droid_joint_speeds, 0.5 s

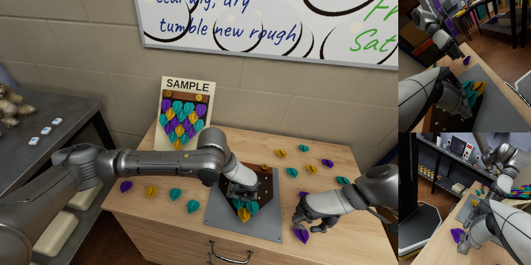R joints 86 81 -141 119 -12 22 63, 376 -281 46, -17 6 -98, 9 99 5, 5, tips 17 35 122, 18 66 124, 7 47 79, -11 44 71. L joints 53 27 -69 116 64 -63 -4, 453 -93 48, -4 4 -100, 10 99 3, 0, tips 18 -40 122, 20 -58 123, 7 -48 67, -11 -47 60. Torso joints 733. Base. Camera 137 6 636, 72 7 -69, 9 -100 0

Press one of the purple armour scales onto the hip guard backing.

[0.00, 0.00, 0.00, 0.00, 0.00, 0.00, 0.00, 0.96, 0.000, 0.000, 0.000, 0.000, 0.000, 0.000, 0.000, 0.000, 0.000, 0.000, 0.000, 0.000, 0.00, 0.00, 0.00, 0.00, 0.00, 0.00, 0.00, 1.00, 0.000, 0.000, 0.000, 0.000, 0.000, 0.000, 0.000, 0.000, 0.000, 0.000, 0.000, 0.000, 0.000, 0.000, 0.000, 0.000]
